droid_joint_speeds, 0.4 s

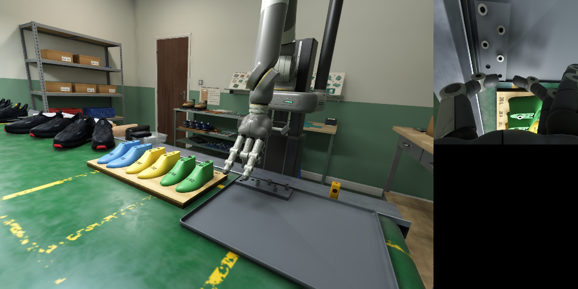R joints -14 34 0 136 -5 9 8, 423 84 81, 5 0 -100, 99 10 5, 26, tips 0 -26 158, 30 122 159, 0 24 160, -30 123 158. Torso joints 853. Base. Camera 1006 359 317, -78 -57 -26, -60 80 7

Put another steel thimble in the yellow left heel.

[-0.21, 0.13, -0.03, 0.00, 0.10, -0.15, 0.16, 0.83, 0.000, 0.000, 0.000, 0.000, 0.000, 0.000, 0.000, 0.000, 0.000, 0.000, 0.000, 0.000, 0.000, 0.000, 0.000, 0.000]
